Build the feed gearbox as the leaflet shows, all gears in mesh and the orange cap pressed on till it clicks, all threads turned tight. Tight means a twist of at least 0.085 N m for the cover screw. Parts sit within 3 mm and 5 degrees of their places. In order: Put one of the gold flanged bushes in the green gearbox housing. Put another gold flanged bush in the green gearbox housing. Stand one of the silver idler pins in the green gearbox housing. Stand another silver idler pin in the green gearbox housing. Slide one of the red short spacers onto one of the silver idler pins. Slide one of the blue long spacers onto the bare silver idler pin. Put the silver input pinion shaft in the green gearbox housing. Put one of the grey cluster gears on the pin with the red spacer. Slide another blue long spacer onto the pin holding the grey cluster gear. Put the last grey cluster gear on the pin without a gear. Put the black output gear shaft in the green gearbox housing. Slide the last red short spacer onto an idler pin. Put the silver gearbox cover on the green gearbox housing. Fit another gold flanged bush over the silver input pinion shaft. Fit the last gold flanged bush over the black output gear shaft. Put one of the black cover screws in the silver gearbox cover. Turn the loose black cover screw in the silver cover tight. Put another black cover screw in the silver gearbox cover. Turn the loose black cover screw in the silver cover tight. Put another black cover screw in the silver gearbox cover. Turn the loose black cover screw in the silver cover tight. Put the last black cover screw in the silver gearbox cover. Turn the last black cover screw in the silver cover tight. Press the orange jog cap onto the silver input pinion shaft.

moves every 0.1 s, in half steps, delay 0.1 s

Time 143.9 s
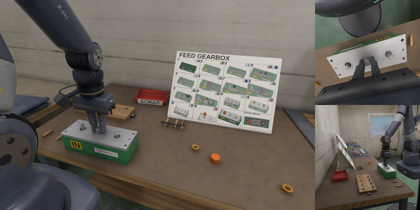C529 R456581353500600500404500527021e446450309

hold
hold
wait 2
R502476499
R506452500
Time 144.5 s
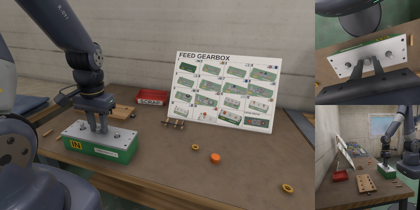C529 R456581353500600500404500527030e446450309

R531448497
R559456497500500500513
R584472501
R598486500
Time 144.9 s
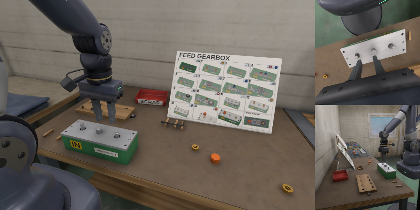C529 R465570353500600501404500527038e445449300

R603496500
R604502500
R604510500
R603514500499498498500
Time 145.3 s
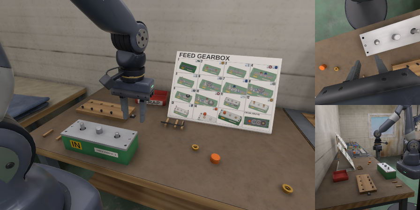C529 R487569354499600500404499527043e452450304

R603518500
R602522499
R598528500
R598532500
